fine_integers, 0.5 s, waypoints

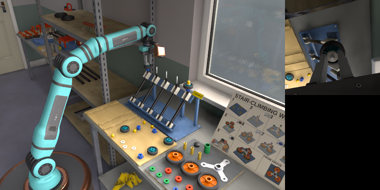R 183 796 275, 0 0 -100, 18 98 0, 22. Base. Camera 1237 -387 924, -60 63 -49, 74 68 -2
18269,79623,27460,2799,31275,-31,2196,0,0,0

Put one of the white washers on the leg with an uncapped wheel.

18366,79619,27287,2802,31283,-32,3596,0,-1,4
